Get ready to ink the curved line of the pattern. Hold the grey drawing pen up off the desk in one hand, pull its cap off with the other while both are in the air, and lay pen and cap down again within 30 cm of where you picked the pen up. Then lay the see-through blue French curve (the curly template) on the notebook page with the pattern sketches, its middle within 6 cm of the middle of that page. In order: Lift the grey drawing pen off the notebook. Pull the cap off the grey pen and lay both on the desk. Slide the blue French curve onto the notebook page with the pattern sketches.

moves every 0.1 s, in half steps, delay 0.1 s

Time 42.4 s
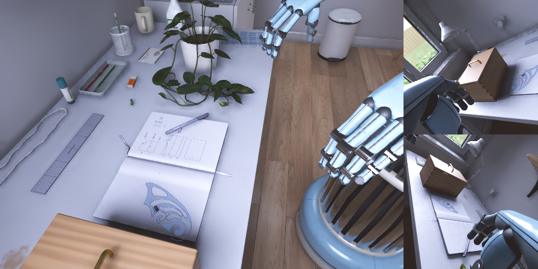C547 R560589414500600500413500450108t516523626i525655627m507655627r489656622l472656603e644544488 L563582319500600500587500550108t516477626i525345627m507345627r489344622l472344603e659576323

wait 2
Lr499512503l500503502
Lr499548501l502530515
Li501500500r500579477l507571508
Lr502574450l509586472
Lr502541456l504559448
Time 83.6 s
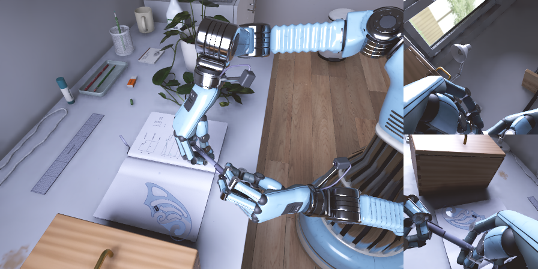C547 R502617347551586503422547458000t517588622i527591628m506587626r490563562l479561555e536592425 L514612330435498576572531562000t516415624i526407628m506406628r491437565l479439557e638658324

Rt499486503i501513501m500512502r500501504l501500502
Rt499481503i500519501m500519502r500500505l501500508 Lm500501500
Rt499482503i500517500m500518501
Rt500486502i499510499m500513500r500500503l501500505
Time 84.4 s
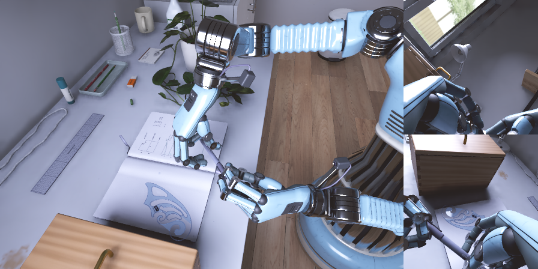C547 R502617347551586503422547458030t516566626i526612628m506612628r491563569l479561563e536592425 L514612330435498576572531562000t516415624i526407628m506406628r491437565l479439557e638658324

Rt499500500i499499499m501500499r500501502
Rt500498500
hold
Rt500499500
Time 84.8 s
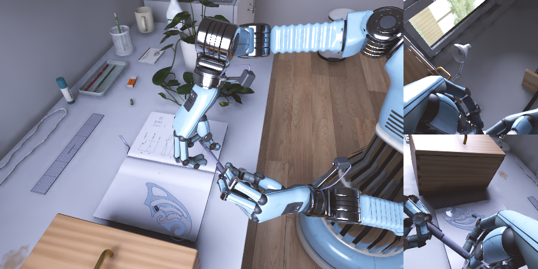C547 R502617347551586503422547458028t516568626i525611627m507612627r491563571l479561563e536592425 L514612330435498576572531562000t516415624i526407628m506406628r491437565l479439557e638658324

R500498500
R496494497500494502500
R491490492498488502500
R488488490496484501500
R486486489495482503500
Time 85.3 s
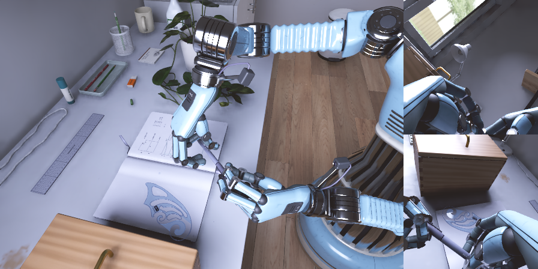C547 R501616347550587505424546454028t516567626i525611627m507612627r491563571l479561563e536591425 L514612330435498576572531562000t516415624i526407628m506406628r491437565l479439557e638658324

R487488492497484504500
R491490494498488502500
R494494497
R498498498500498500500
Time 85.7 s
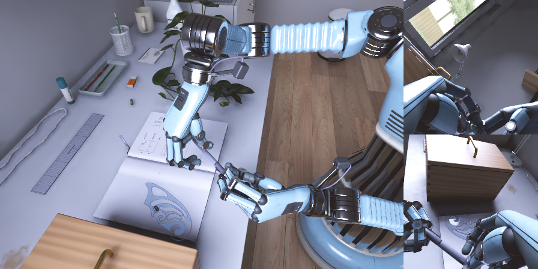C547 R498614345548587508430544444028t516567626i525611627m507612627r491563571l479561563e535590422 L514612330435498576572531562000t516415624i526407628m506406628r491437565l479439557e638658324

hold
hold
R502496502504502503500t500501501
R504492503507504505500t500502500i500499500m500498500r500500499l501500499
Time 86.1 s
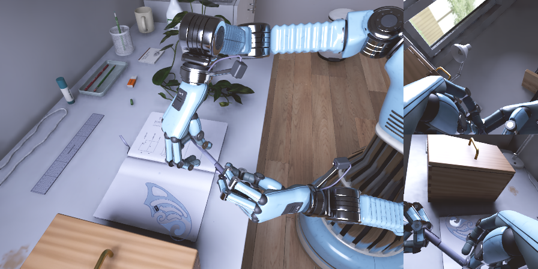C547 R498614345548587509430544443028t516567626i525611627m507612627r491563571l479561563e535590422 L514612330435498576572531562000t516415624i526407628m506406628r491437565l479439557e638658324

R504490501511504506500t500502501i500498500m500497500r499500500l501500500
R504490501509504506500t500503499i500498500r499500499l501500499
R502494500506502503500t500500501i501500500m500499500r500500501l501500500
Ri500499500
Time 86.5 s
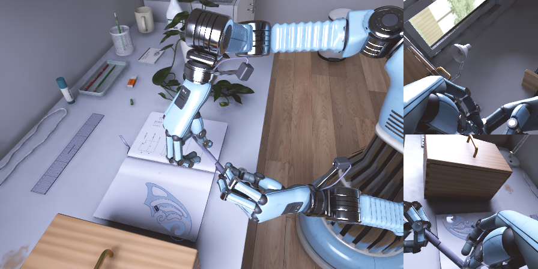C547 R498612345544589513427545448023t516570627i525610627m507609627r490563571l479561563e535588420 L514612330435498576572531562000t516415624i526407628m506406628r491437565l479439557e638658324

Ri500499500
hold
Rt500502501i500495500m500495500 Lm500502499
Rt500505499
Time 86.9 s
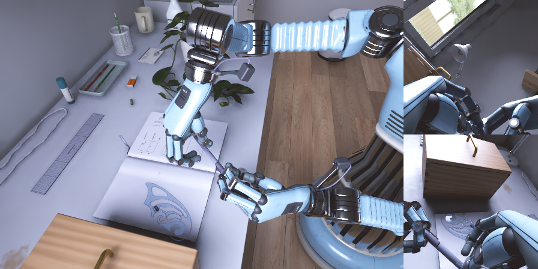C547 R498612345544589514427545449023t516569628i525609627m507609627r491563572l480561563e534587420 L514612330435498576572531562000t516415624i526407628m506406628r491437565l479439557e638658324

Ri500495500m500495500
Rt500506498i500495500m500495500
Rt500501499i500495500m500495500
Rt500501500i500495500m500495500
